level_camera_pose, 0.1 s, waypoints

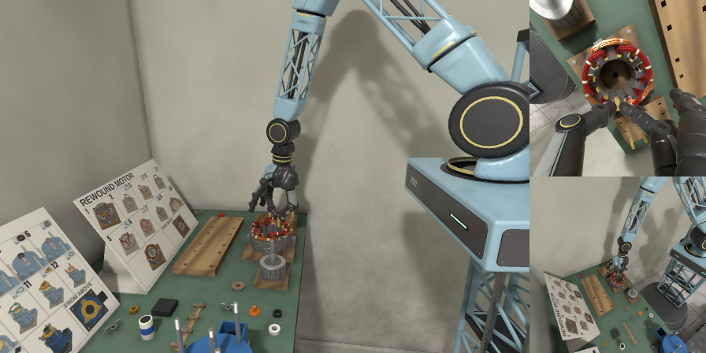R 31 423 940, -7 100 7, -76 -10 64, 2, tips 0 -14 176, 30 94 177, 0 12 178, -30 96 176. Base. Camera 1292, -1 30 95, 100 4 0
R508606485493600507424490564002t500500500i500500500m500500500r500500500 B500500500

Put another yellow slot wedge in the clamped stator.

R508606485493600506424491564000
